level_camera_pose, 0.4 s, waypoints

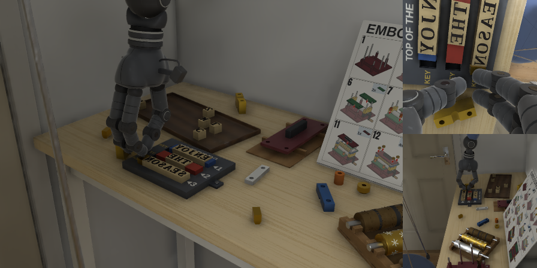R -118 382 770, -10 99 -13, -59 -16 -79, 7, tips 0 -16 177, 15 12 176, -15 14 178. Base. Camera 423, -1 43 90, 100 2 0
R470595443490599487441484421007t500500500i500500500m500500500 B500500500

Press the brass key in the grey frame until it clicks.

R471600442490599488441484421009t500499500i500504504
